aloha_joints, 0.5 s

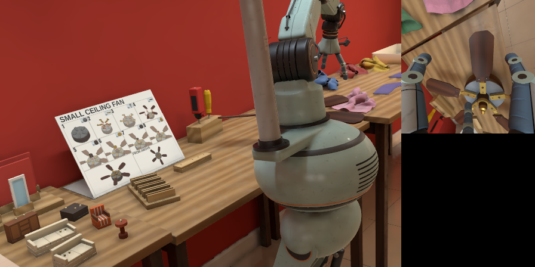R joints 72 55 56 16 61 155, 254 -648 234, 19 -6 -98, -58 79 -17, 142, tips 0 -82 146, 71 41 147, -71 41 147. Torso joints 314. Base. Camera -737 1115 617, 68 -68 -29, -73 -68 -11
[1.251, 0.963, 0.970, 0.274, 1.072, 2.704, 1.00, 0.000, -0.082, 0.146, 0.071, 0.041, 0.147, -0.071, 0.041, 0.147, 0.314, 0.000, 0.000, 0.000]

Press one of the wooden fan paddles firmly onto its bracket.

done
